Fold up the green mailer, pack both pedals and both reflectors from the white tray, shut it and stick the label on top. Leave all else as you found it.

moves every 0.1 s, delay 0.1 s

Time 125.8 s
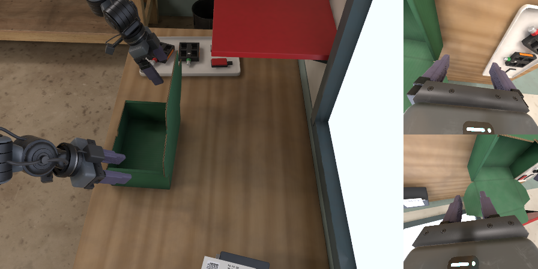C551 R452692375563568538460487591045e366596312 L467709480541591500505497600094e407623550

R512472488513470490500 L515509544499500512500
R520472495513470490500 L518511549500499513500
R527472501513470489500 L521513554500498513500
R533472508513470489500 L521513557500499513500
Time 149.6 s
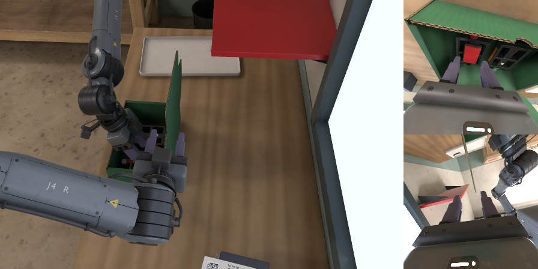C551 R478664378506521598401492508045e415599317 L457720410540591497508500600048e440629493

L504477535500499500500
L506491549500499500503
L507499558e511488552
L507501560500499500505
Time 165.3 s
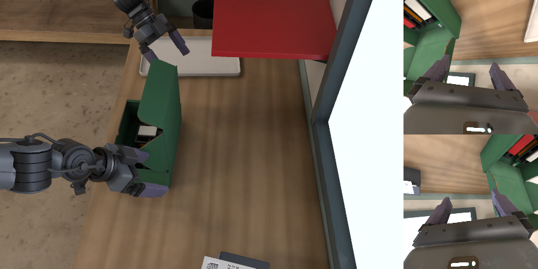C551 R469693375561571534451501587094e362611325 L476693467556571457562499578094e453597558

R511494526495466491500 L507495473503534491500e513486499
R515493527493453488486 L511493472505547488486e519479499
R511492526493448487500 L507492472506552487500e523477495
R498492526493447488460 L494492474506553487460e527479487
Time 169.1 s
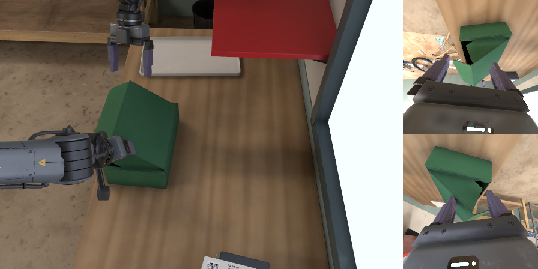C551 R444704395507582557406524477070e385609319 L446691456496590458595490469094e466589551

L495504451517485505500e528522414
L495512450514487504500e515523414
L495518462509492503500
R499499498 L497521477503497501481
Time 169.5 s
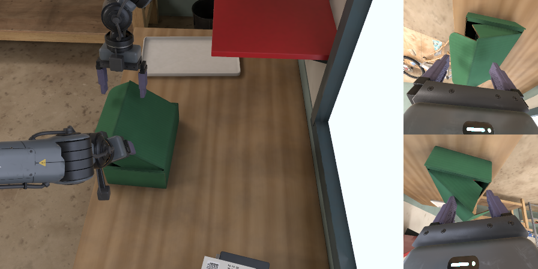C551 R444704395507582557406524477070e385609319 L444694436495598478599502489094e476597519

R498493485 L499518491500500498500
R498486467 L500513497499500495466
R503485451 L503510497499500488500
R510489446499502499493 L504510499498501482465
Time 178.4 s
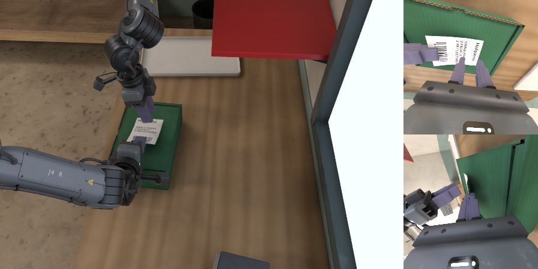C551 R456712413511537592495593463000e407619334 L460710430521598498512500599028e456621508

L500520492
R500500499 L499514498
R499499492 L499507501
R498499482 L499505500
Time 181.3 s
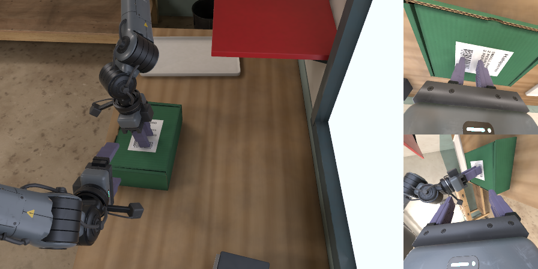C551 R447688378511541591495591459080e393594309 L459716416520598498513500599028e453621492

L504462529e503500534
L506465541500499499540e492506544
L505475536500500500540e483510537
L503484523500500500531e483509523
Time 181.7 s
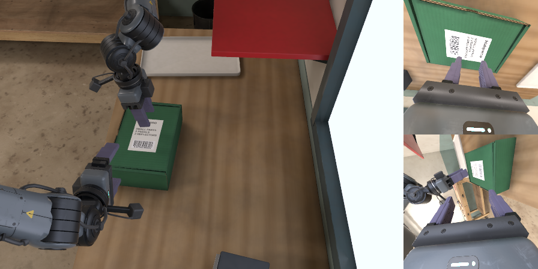C551 R447688378511541591495591459080e393594309 L460702428521598497512500599049e453623506

L503488517e484508515
L503489517e483508512
L502488515e474511509
L502489513e455518505
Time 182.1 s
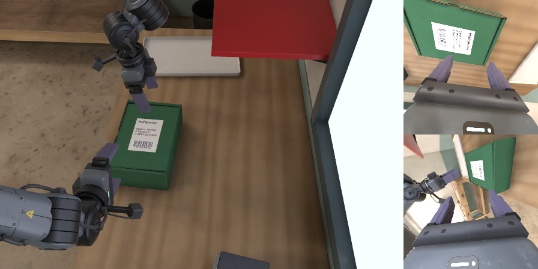C551 R447688378511541591495591459080e393594308 L461696437520598497512500599080e445627514

L500495510e462515502
L499500506e485506500
Le498501500
hold
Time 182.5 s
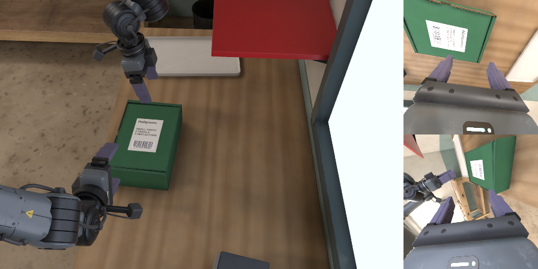C551 R446688378511541591495591459080e393594309 L461693441520598497512500599080e432632516

hold
hold
hold
hold
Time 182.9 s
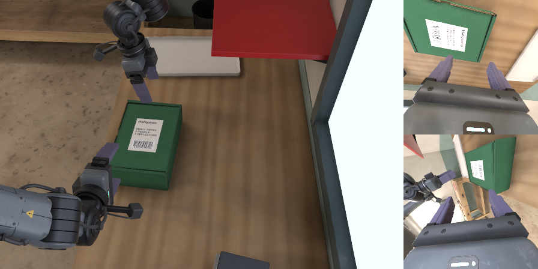C551 R447688378511541591495591459080e393594309 L462693441521598497512500599080e432632516

hold
hold
hold
hold
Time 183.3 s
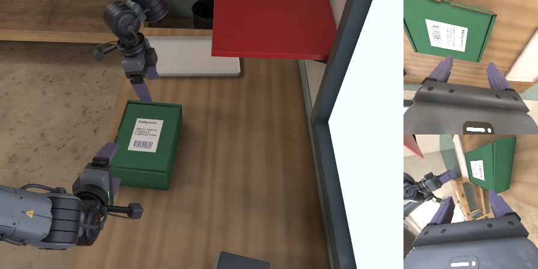C551 R447688378511541591495591459080e393594309 L462693441521598497512500599080e432632516

hold
hold
hold
hold
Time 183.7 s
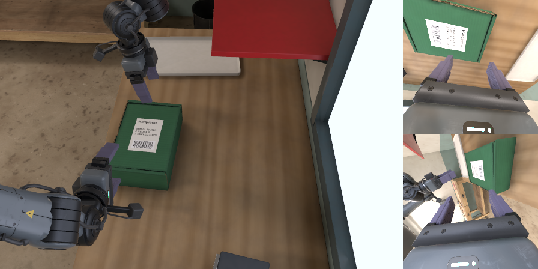C551 R447688378511541591495591459080e393594309 L462693441521598497512500599080e432632516

done
